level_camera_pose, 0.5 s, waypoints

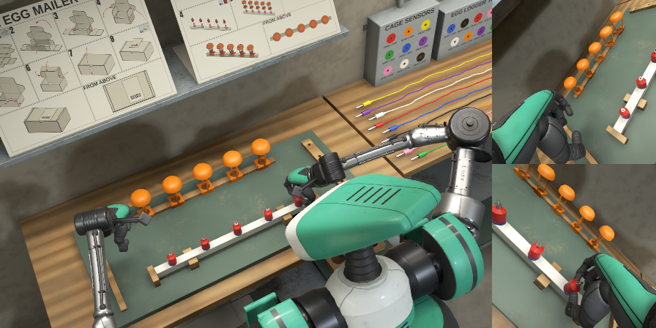R 41 1243 1064, -1 100 -2, -63 1 78, 7, tips 16 31 106, 18 62 108, 6 45 62, -10 43 56, -22 42 51. L -389 1125 876, -1 100 -1, 3 -1 -100, 17, tips 17 -25 106, 17 -70 108, 6 -44 74, -10 -40 66, -21 -39 59. Base. Camera 1306, -6 71 70, 100 9 0
R510811516499600498437501578007t500500500i500500500m500500500r500500500l500500500 L403781469499600499503499400017t500500500i500500500m500500500r500500500l500500500 B500500500

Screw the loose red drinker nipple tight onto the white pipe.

R510811515498600499546502589000t506526483i506474480 L402781469500600500503500400017r500500499
